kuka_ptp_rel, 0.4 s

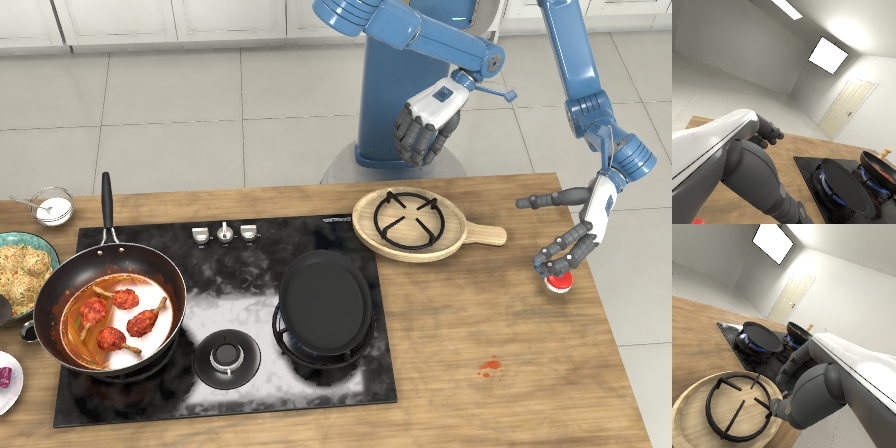R joints 113 9 -122 129 -102 110 -8, 556 -97 177, 26 -24 -94, 53 -78 34, 24, tips 21 43 177, 29 89 178, 6 89 178, -17 90 173, -39 93 155. L joints 34 19 -11 97 65 -63 39, 834 87 243, 1 -90 -45, -100 3 -7, 136, tips 21 15 175, 30 -148 177, 6 -149 178, -18 -150 173, -40 -147 146. Torso joints 411. Camera 1770 -467 1549, -60 8 -80, 9 99 3

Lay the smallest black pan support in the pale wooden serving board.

R: PTP_REL {A1 -0.01, A2 0.26, A3 -0.20, A4 0.22, A5 -0.23, A6 -0.07, A7 0.03}
R: GRIP(24.4)
